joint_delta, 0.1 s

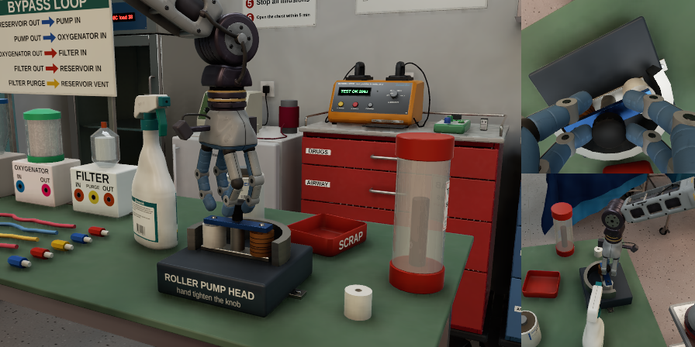R joints 31 5 116 0 59 -97, 639 -215 141, 0 0 -100, 41 91 0, 28, tips 18 -22 146, 18 22 147, -18 24 147, -18 -23 147. Torso joints 416. Base. Camera -42 -623 352, 87 45 -20, 46 -89 0

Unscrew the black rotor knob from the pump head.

R511506493499502169501t500499501i500500500m500493498r500506499 B500500500
